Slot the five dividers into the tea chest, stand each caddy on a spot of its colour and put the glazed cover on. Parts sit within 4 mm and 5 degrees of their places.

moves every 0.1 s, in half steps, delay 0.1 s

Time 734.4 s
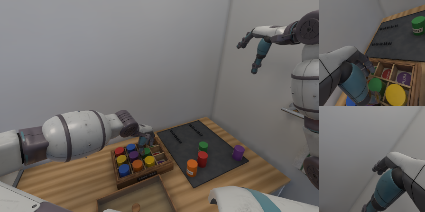C529 R594531412493582556489443581119t521486652i530630654m506630655e635604326 L480635394499600501463501407056t521480653i534404655m509404654e399551285

L598492502498508499500
L611498502500510500500
L615500503500510500500
L616500501500510500500e538530580
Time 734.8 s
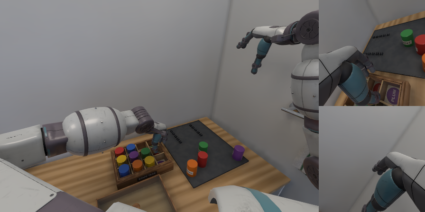C529 R594531413493582556489443582119t521486652i530630654m506630655e635604326 L499634394499600501458500409056t521480653i534404655m509404654e403555295

L616500501500508500500e543524583
L615500503500508500500
L614502502500510500500
L614500502501510498500
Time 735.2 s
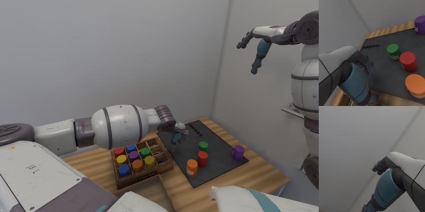C529 R594531412493582556489443582119t521486652i530630654m506630655e635604326 L523634395499600500452500412056t521480653i534404655m509404654e411561311

L614500502501510498500
L616500501500510500500e569524582
L616500501500510500500e574522580
L616498501501510498500e577520575
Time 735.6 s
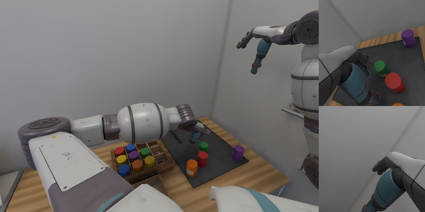C529 R594531412493582556489443582119t521486652i530630654m506630655e635604326 L545634395499600501446500416056t521480653i534404655m509404654e423567328

L615500500501508498500e580524570
L614500502501508498500e584520567
L615500500500510500500
L615500503500510500500
